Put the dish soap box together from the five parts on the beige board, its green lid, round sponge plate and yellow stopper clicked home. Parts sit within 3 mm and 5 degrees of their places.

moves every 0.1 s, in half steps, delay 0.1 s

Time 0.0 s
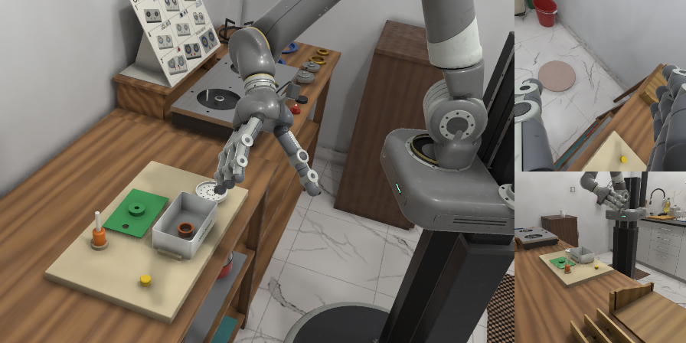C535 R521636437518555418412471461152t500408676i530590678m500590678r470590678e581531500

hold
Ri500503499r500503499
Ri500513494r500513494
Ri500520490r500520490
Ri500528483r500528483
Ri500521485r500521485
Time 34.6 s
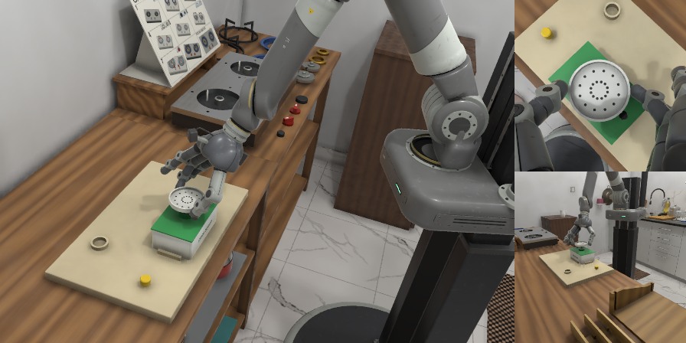C535 R481687487451584475459503591088t500442676i530603673m500554678r470602674e561542502

R490454478500486500500t500511498m500488495
R477470454501474502500t500510500i500512490m500488494
R472494443501468502500t500511493m500487486e483512505
R474510443501466502500t500512488m500488486
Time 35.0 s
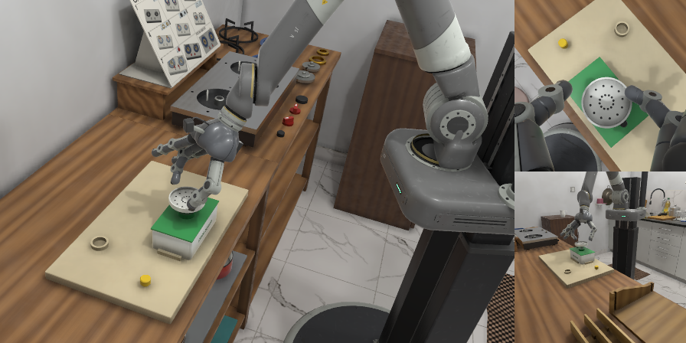C535 R478678480454583469447502585069t500450675i530624658m500543673r470624658e566539504

R475520449501464504500t500513484m500489490
R475526447501464504500t500511488m500497496
R475530447501464502500m500498499
R475530449501466502500t500504497m500498499
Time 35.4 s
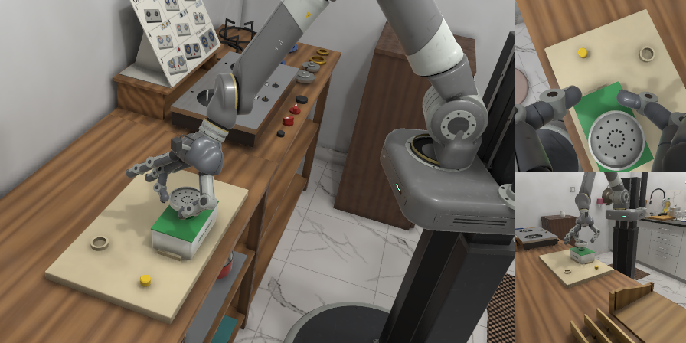C535 R472684466464583458424500565041t500467658i530625657m500531661r470624657e555547503

R478532452501466504500t500499504i500499501m500495498
R478534452501466504500t500499506i500495504m500486494r500495504
R479538454501466502500t500500501i500501500m500500501r500501500
R479540456501466502500t500502498m500504502
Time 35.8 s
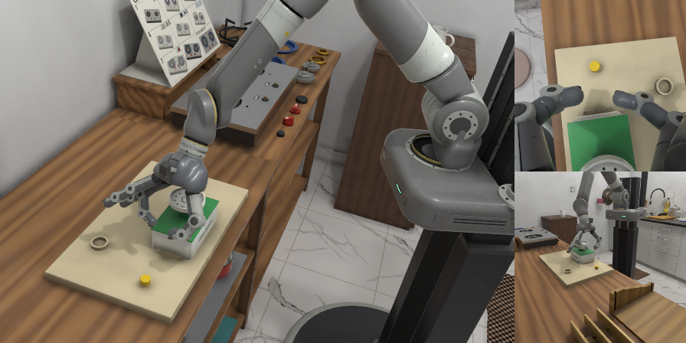C535 R468691456473583451411498545033t500467661i530622659m500523657r470622659e548554501

R481542460501468504500
R484542463499470504500
R488540472499480502500t500500499m500501500
R492536479501490502500
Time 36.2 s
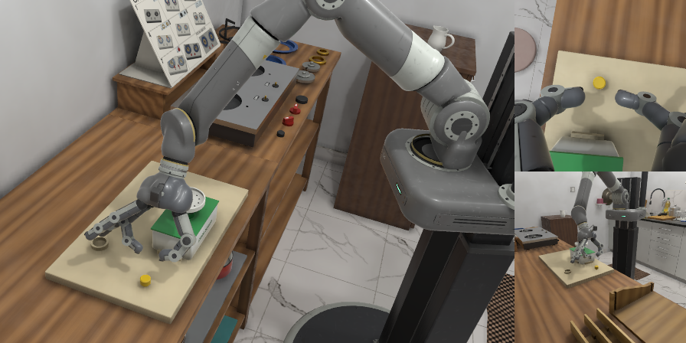C535 R464701447484582446402496522037t500469658i530625657m500529660r470625657e537568498

R497520488
R499506496
hold
hold
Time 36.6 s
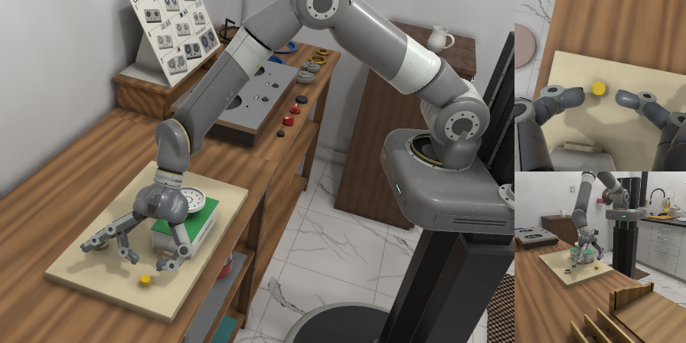C535 R464704445485583446402495520037t500469658i530625657m500529660r470625657e535570497

R498520492t500503500m500497500
R496538487t500504499i500498502m500494498r500498502
R496542485499500498500t500503500i500500501m500497500r500501500
R495532489t500504500m500496500
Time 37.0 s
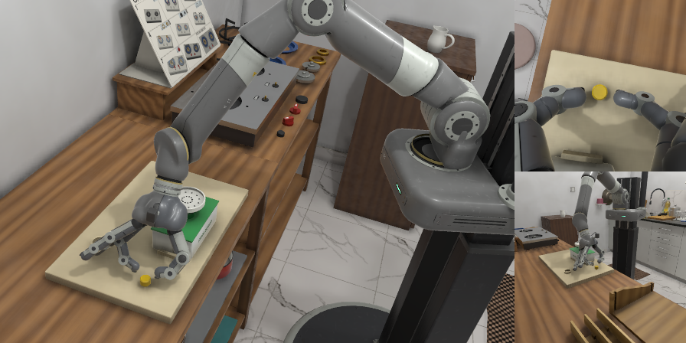C535 R463709443485583446402496520031t500471658i530624657m500526659r470624657e533574497

R498518494m500496501
Rt500503500
Rt500503500i500501499m500495500
Rt500504500m500495500
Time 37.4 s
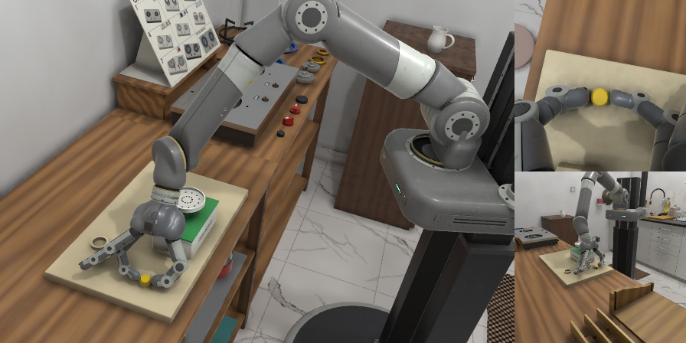C535 R463713442485583446402496520024t500474658i530623658m500522660r470624657e531578496

Rm500495500
Rt500501500m500501500
Rt500505496i500499500m500490494r500498501
Rt500512493i500496503m500479488r500495504
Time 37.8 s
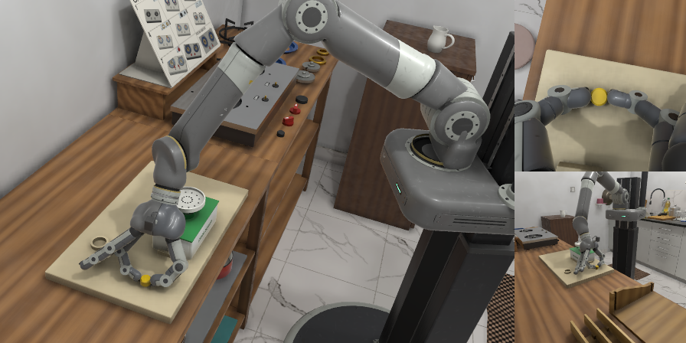C535 R463713442485583446402496520020t500476658i530623659m500520660r470624658e531577496

R500490500t500516490i500493505m500473483r500492507
R502480499i500494505m500475485r500491507
R500468500t500517491i500496503m500474484r500492506
R500462500i500498501r500494504
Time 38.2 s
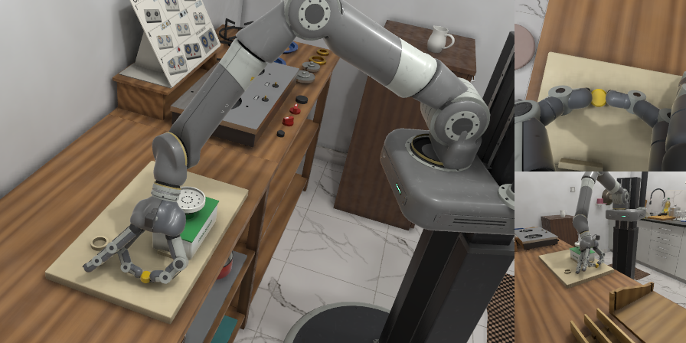C535 R463709442485583446402496520016t500478657i530611668m500517659r470613667e533574496

R500474500i500498501r500494504
Rr500495503
Rr500495503
hold
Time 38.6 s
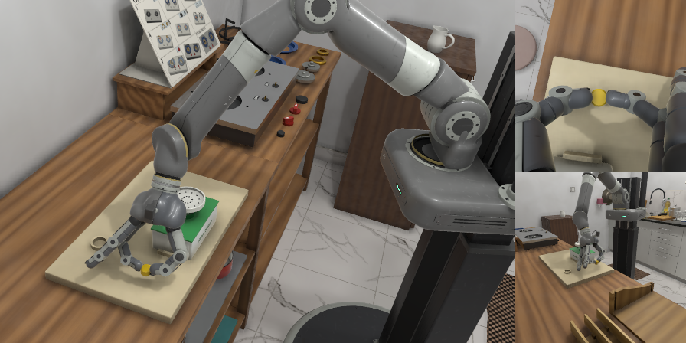C535 R463705442485583446402496520016t500478657i530604673m500517659r470606671e534572495

R501494502i500504497r500495502
R505476511
R509454525500504500500r500496502
R517436547500512500500r500494503
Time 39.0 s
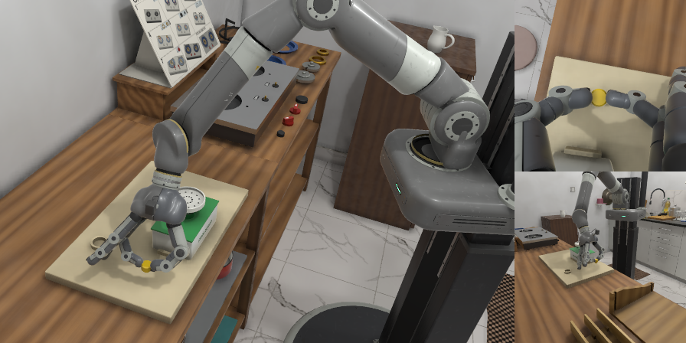C535 R463702444485583446402496521016t500478657i530602674m500517659r470601673e535570496

R527432567500518500500
R532436578500518500500
R531442583500518500500
R532448587499520498500
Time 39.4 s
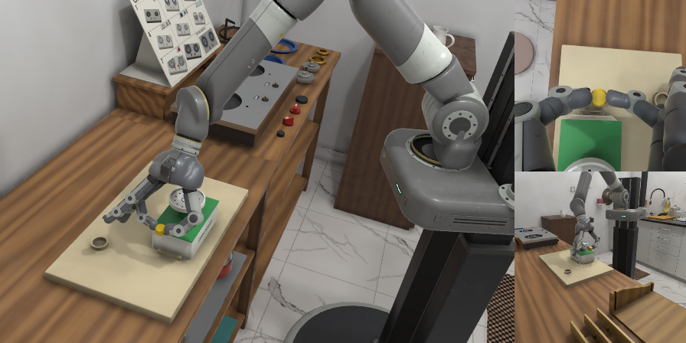C535 R469687459477582448406495534016t500478657i530602674m500517659r470596676e546556502

R533454588499520498500e553452520
R533460590499520498500e551458519
R534466594500518500500e550466522
R537476596500518500500
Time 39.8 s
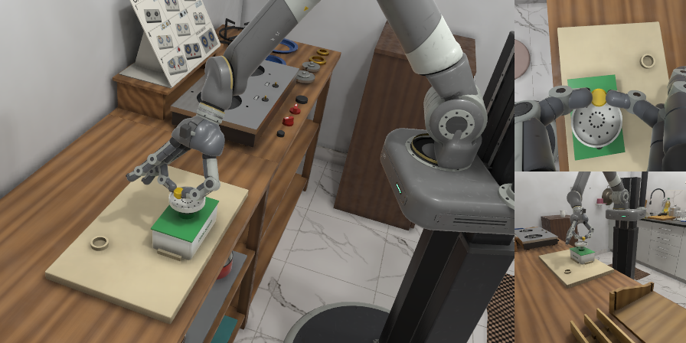C535 R476678479469582452412495548016t500478657i530602674m500517659r470596676e558545508

R537490596499520498500
R532522585499520498500
R524554566500518500500
R513574534500516500500
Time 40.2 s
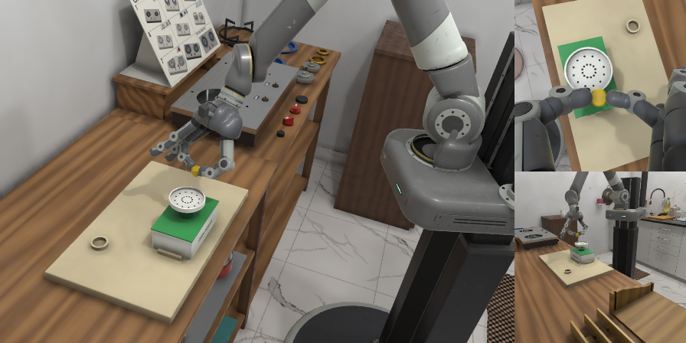C535 R483679499463582457421495561016t500478657i530602674m500517659r470596676e566541514

R501576504500512500500
R497564488500508500500
R496546487
R500522492
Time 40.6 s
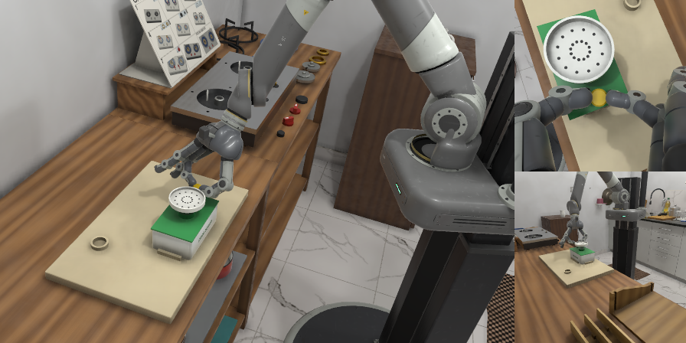C535 R483695500459582460426496567016t500478657i530602674m500517659r470596676e557551523

R501506496502500499500
hold
hold
hold
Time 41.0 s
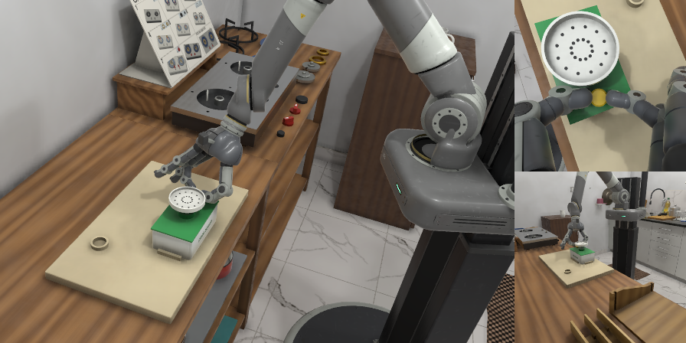C535 R483696499460582460426496567016t500478657i530602674m500517659r470596676e557551523

R501502502
R501506502
R498510501
R498512501
R500512500
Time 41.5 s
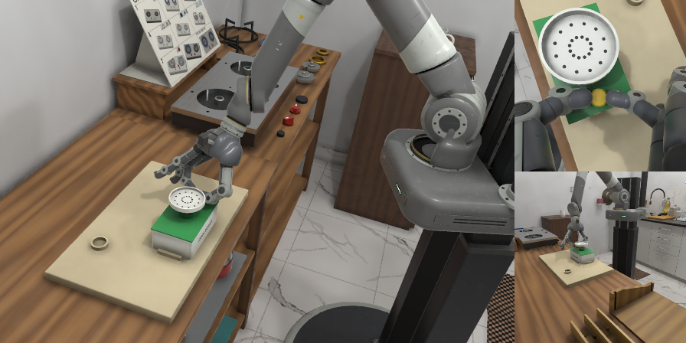C535 R483697499460582460426496567016t500478657i530602674m500517659r470596676e556552524

R500512500
R498512501
R500514500
R500518500
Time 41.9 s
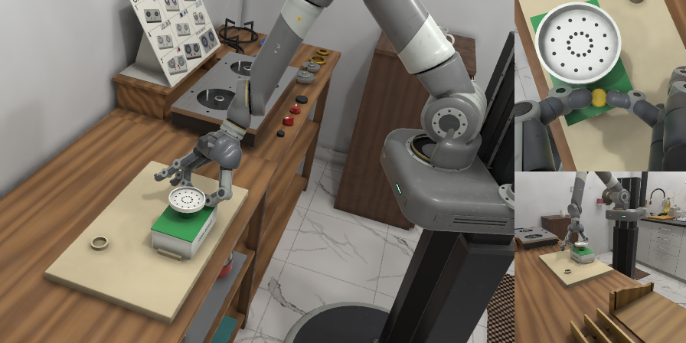C535 R483699499459582460426496567016t500478657i530602674m500517659r470596676e555553524

R500520500
R498520501
hold
hold
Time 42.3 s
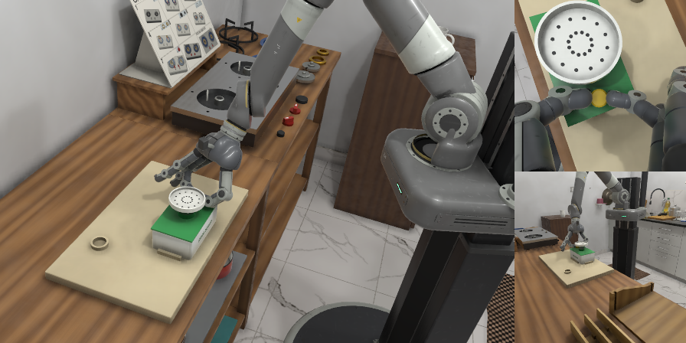C535 R483699499459582460426496567016t500478656i530602674m500517658r470596676e554554525

R499510502t500509496i500503498m500485493
R499502502t500500501i500501500m500499500
R500500500t500499500m500501500
Rt500497500m500502500
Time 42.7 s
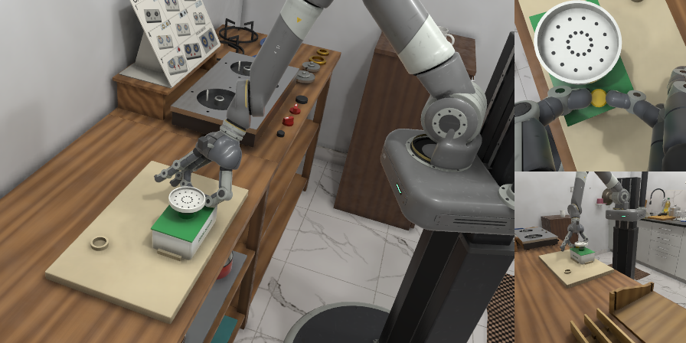C535 R483699499460583460426496567018t500477657i530601674m500518659r470596676e555553524

Rt500496500m500503500
R498498501t500495500i500507496m500506500r500508496
R501478502t500495501i500513491m500507501r500517490
R505452505t500496501i500511492r500517490
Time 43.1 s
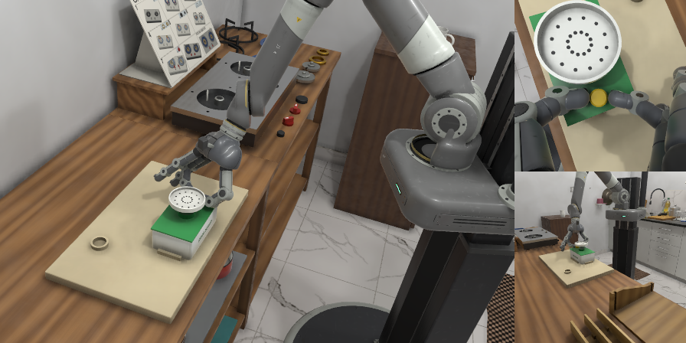C535 R483699499460582460426496567024t500474656i530604673m500521659r470597675e555553524

R517430516t500490503i500510492m500511501r500516489
R528420527t500488510i500511491m500515512r500513490
R534424534t500486513i500510492r500510492
R534432534m500509509r500507495
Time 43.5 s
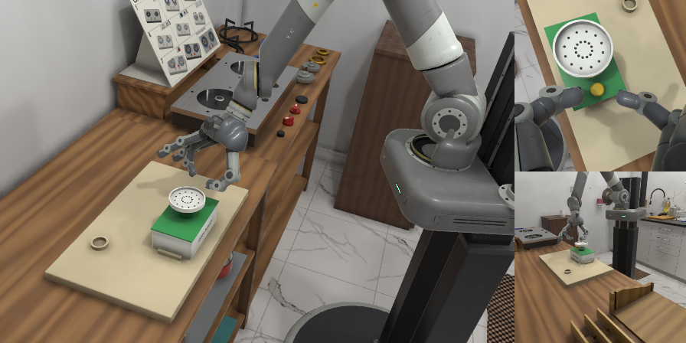C535 R487685503459582461426495567045t500465660i530617663m500533663r470618663e565543519

R530448527i500503497
R522464519
R510482512t500496502i500501499m500501501
Rt500500499
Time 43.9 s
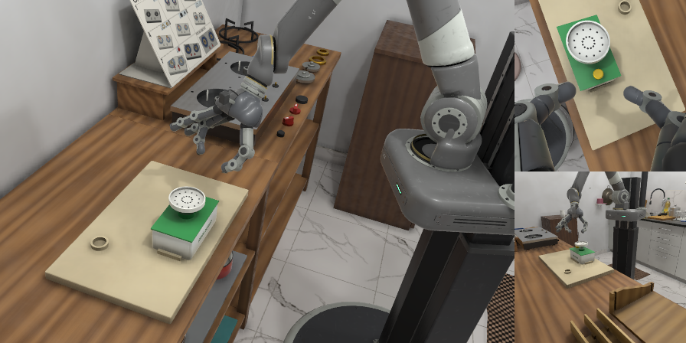C535 R493673509459582461426495567064t500455671i530624658m500542672r470624657e576536516

R500500500t500502498
Rt500502498
hold
hold
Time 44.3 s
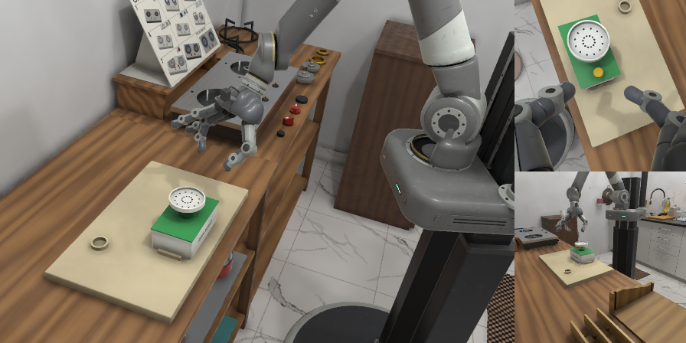C535 R493672509460582460426496567065t500455671i530625657m500543673r470624657e576536516

hold
hold
hold
hold
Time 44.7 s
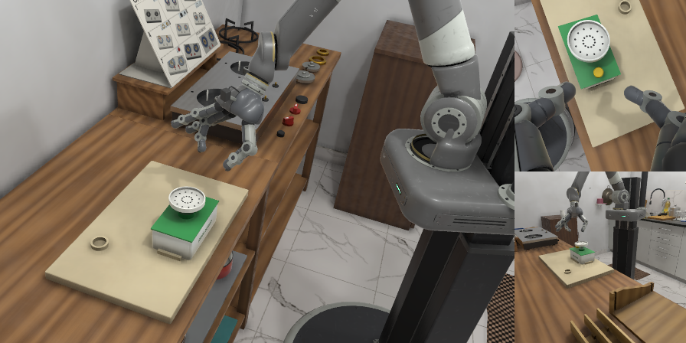C535 R493672509460582460426496567065t500455670i530625657m500543673r470624657e576536516

hold
hold
hold
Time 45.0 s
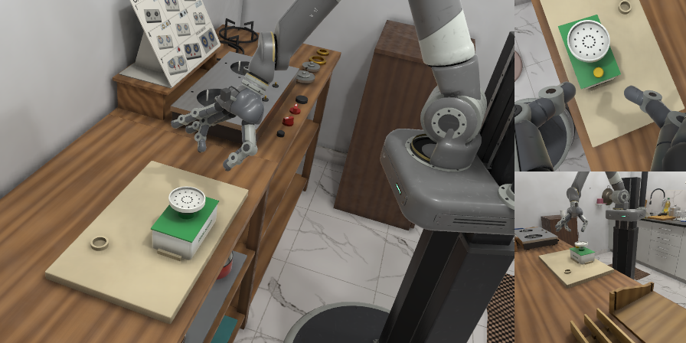C535 R493672509460582460426496567065t500455670i530625657m500543673r470624657e576536516

hold
hold
hold
hold
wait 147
done
